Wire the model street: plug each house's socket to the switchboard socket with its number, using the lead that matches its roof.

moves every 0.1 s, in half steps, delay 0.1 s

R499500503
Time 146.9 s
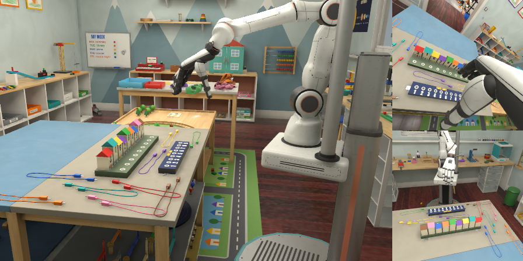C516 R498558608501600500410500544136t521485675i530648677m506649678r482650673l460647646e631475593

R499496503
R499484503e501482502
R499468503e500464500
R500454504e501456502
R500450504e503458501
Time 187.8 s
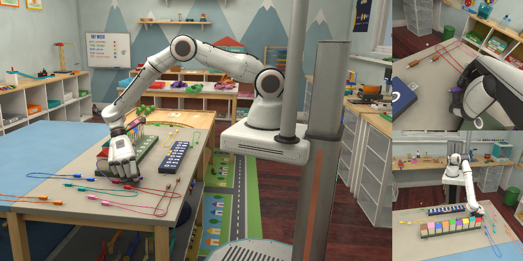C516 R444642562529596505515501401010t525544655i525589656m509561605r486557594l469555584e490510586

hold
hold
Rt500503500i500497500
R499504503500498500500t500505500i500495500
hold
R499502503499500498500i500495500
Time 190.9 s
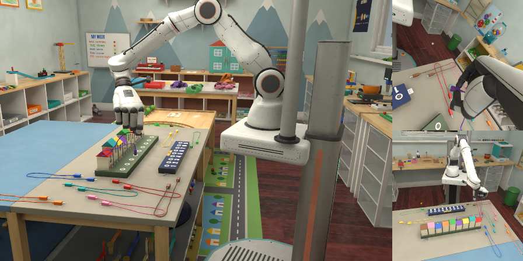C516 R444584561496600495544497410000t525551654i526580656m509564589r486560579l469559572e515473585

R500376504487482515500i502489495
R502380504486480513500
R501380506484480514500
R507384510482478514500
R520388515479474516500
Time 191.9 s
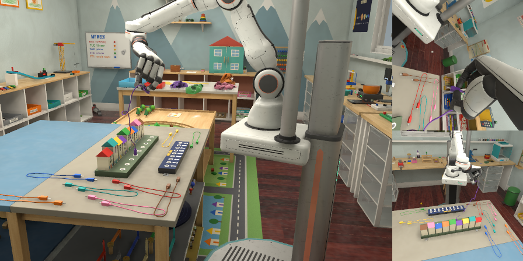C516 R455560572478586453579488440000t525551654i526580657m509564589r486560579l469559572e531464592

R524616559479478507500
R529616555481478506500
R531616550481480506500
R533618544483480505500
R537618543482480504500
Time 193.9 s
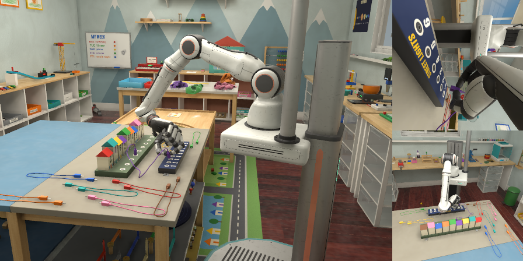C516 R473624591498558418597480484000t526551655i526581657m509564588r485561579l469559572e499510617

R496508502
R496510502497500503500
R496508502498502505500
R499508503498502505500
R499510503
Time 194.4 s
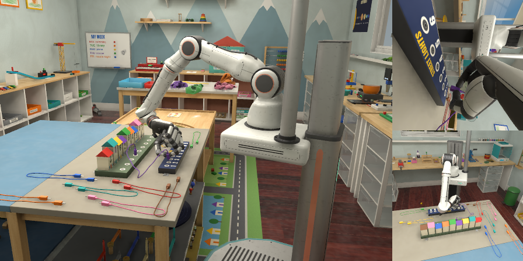C516 R473626590496556417597483483000t526551655i526581657m509564588r485561579l469559572e499511618

R499512503499500503500
R497510503
R497508503
R498506505
R499506507i501495498
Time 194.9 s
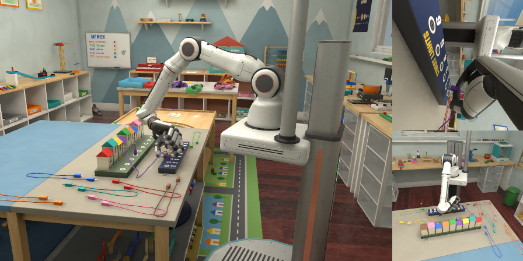C516 R472628591495556417597484483000t526551654i526581657m509564588r485561579l469559572e498513618

R500506511
R501506513t501506498i501493497m500500501
R502506514t501508497i501492496
R501506513t501507497i501493496
R499506507t501508497i501492496
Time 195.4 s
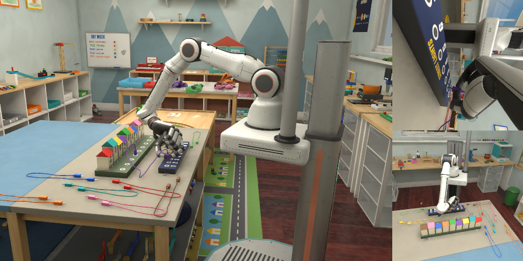C516 R473628593495556417597484483000t525551654i526581657m509564589r485561579l469559572e499514620

R498506501t502509496i502491495
Rt502510496i502490495
Ri502489495
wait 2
R498500501
R498496501
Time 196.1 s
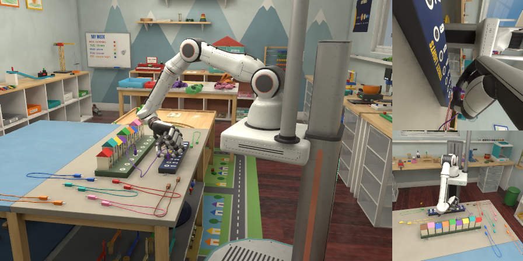C516 R473628593495556417597484483000t525552654i526580657m509564589r485561579l469559572e499514620

R498496501
Rt501507497i501493496m500500499
Rt501504498i501495498
hold
hold
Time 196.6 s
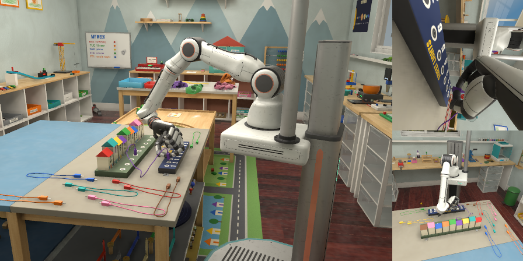C516 R473628593495556417597484483000t526551654i526580657m509564588r485561579l469559572e499513619

Rt500505498
R499500503499500503500
R498500505500500504500
R498502505501500506500
R499502503501500506500
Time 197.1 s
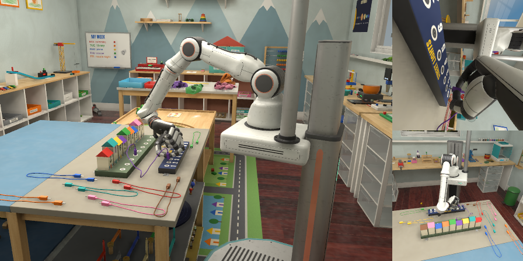C516 R473627594494556417598486483000t525551654i526580657m509564588r485561579l469559572e499512620

R501502502501500506500
R499504503
R499508503
R497510503
R498508505
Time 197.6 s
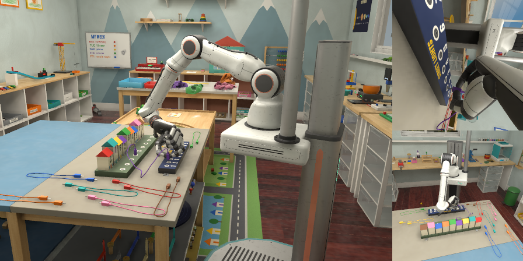C516 R473628593492556417598490483000t525551654i526580657m509564588r485561579l469559572e500511620

R499506507
R499504507
R498504505
R498506505t501506498i501494497m500500501
hold
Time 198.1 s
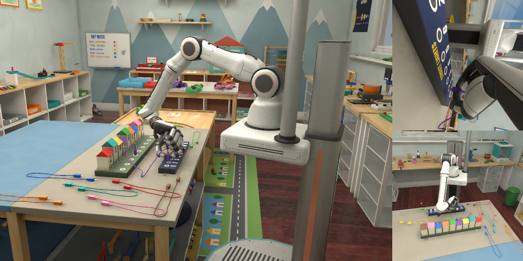C516 R473629594492556417598490483000t525551654i526580657m509564588r485561579l469559572e500512620

R499506503i501493496
R498506501t501507497i501492496
R498506501t502509496i502491495
Rt502510496i502490495
Rt502511495i502489494
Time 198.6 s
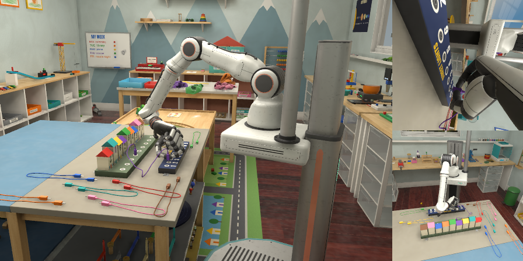C516 R473629594492556417598490483000t525551654i526580656m509564589r485561579l469559572e500513620

hold
Rt502517492i503484490m500500501r500500501l501499501
R500506500t504526486i506475484
R501504497501500502500t504529484i506473482
R502504499501500508500
R503506501500500511500i506472481m500500499r500501499l500501500
R503510501
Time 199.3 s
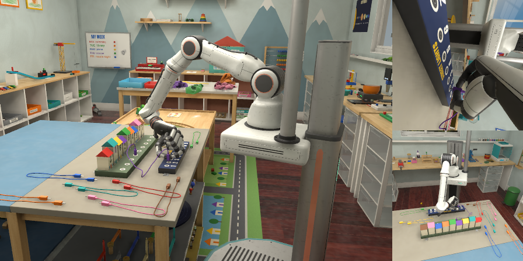C516 R473630594490556418598494483000t525552654i526580657m509564590r486561580l469559573e501510620

R500514500
R497516499
R498516501
R498520501
R497518499
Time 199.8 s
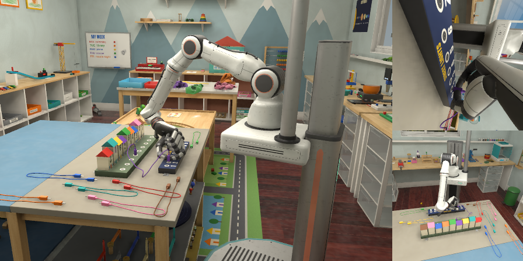C516 R473632594489556418598495483000t523552654i526580657m509564589r486561580l469560573e500512620

hold
R496510502
R496506502
R496504502
hold
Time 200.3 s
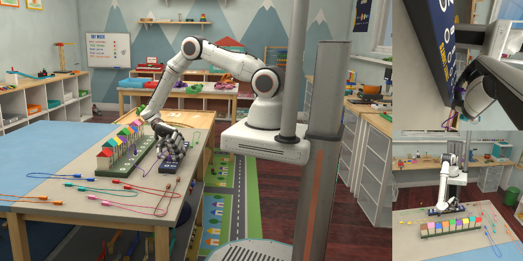C516 R473632594489556418598495483000t522552654i526580657m509564589r486561580l469560573e500512620

hold
R499502503500500500500
hold
hold
hold
R499502503
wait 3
R499504503t505522488i504478486
R496506502498498501500t501508497i501492496
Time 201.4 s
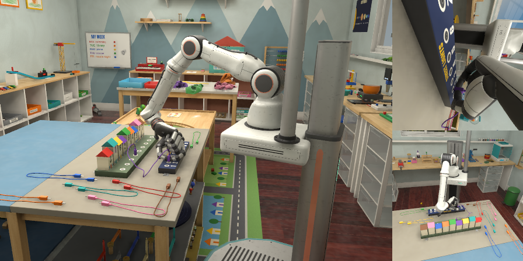C516 R473632594489556418598495483000t522552654i526580657m509564589r486561580l469560573e500511620

Rt500499500i500501500
R496504502500502500500t500498500
R497498499t500497500i500502500
R499492498t501497500i500502500
R499486498t501495500i499506500m500499502r500499502l500499502
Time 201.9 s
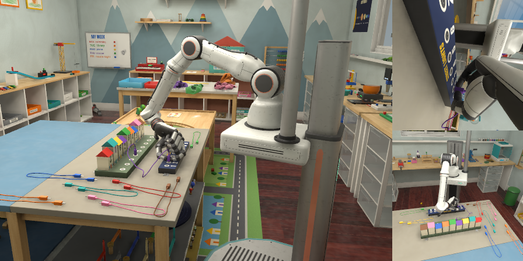C516 R473632594488556418598495483002t522550654i526583657m509564589r486561580l469560573e500510620

R499488498m500499508r500500505l500500504
R500492500t501498500m500497511r500499506l501498505
Ri499500499m500498510r500495506l502497508
R499502503m500500508r500496506l501497506
Rt501500501m500500503r500498506l501499505
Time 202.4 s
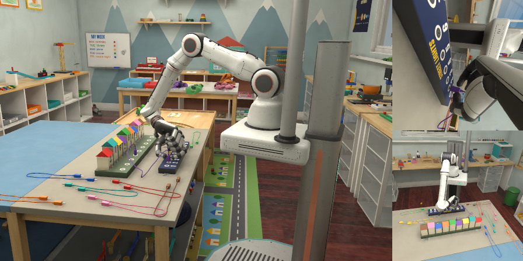C516 R473629593489556418598495483007t523546654i525588657m509561601r486558587l469556580e501509619

Rm500501503r500501505
Rm499501502r500500503l501500502
Rt500505500i500495500r500500502
R497502503500498500500
Rm500500501
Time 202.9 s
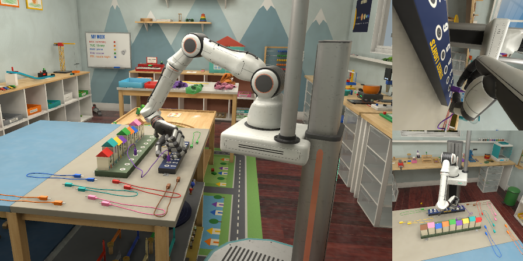C516 R473629593489556418598495483005t524548655i525586657m509562604r486557593l470556584e501509619

Rt501503500i501495500
R501502502i501495500
Rt500498500i500498500
Rt501509495i501491495m500500498r500500498l500500499
Rt503521488i504481487m500500495r500500496l500500496
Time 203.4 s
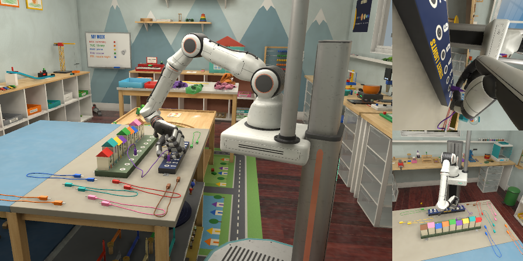C516 R473629593489556418599495484001t524550655i526582657m509562605r486557593l470556584e501509619

Rt504529483i506474482r500500496l501500496
Rm500500495r500500496l501501496
Rt505528484i506474483m500500496r500500496l501501496
Rm500500496r500501496
R499502503500502500500m500500496r500501496l500501497
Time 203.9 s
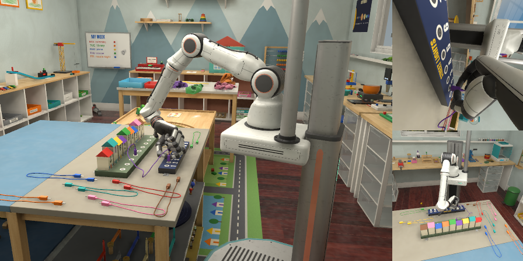C516 R473629593489556418599495484000t524552653i526580656m509562598r486557587l470557578e501509619

Rm500500496r500501496l500501497
Rm500500496r499501496l500501497
R497500503500500496500m500500496r499501496l500501497
R496500502502500490500
R496502502501498488500m500501497r500502498l500501498
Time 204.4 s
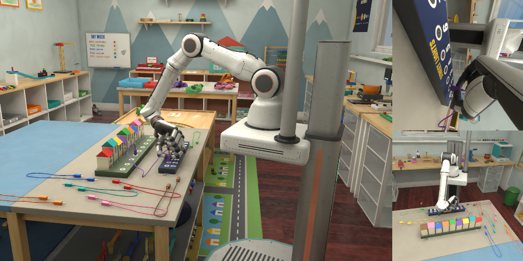C516 R473629593490557418598493483000t524553654i526580656m509562591r486558581l469559574e500510619

R496508502
R499512503
R499516503m500501499r499502499
R499520503
R498522501500502500500
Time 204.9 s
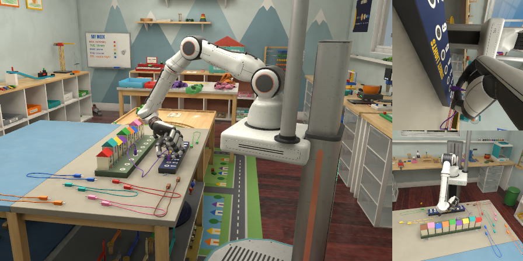C516 R473630593493558419598489484000t522553653i526581656m509563589r486561579l469559572e499512619

R498522501
R498522501
R499520503
hold
R498516501
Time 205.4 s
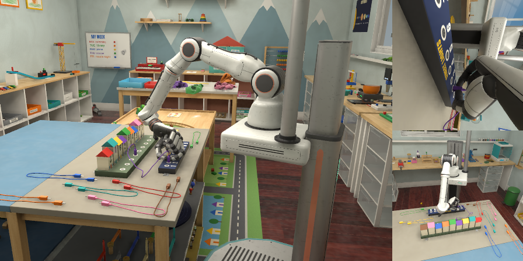C516 R473632593493559419598489483000t520554652i526581656m509564589r485561579l469559572e499513619

R498512501t508526486
hold
R499510503
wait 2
R499504503
R499498503
R499496503
hold
